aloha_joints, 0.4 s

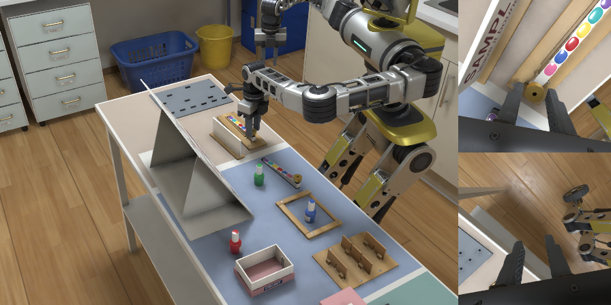R joints 109 94 -104 138 -87 94 -29, 269 -337 127, 0 0 -100, -95 31 0, 30. L joints 85 5 -95 82 -94 84 -154, 428 -48 48, 0 0 -100, -79 -62 0, 33. Torso joints 370. Base. Camera 864 1187 950, -22 -76 -61, -96 28 -1
[1.482, 0.081, -1.666, 1.425, -1.643, 1.458, -2.694, 0.30, 1.897, 1.646, -1.813, 2.402, -1.523, 1.649, -0.498, 0.27, 0.370, 0.000, 0.000, 0.000]

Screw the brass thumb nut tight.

[1.472, 0.082, -1.653, 1.426, -1.654, 1.467, -2.079, 0.30, 1.897, 1.646, -1.812, 2.402, -1.523, 1.649, -0.498, 0.27, 0.370, 0.000, 0.000, 0.000]
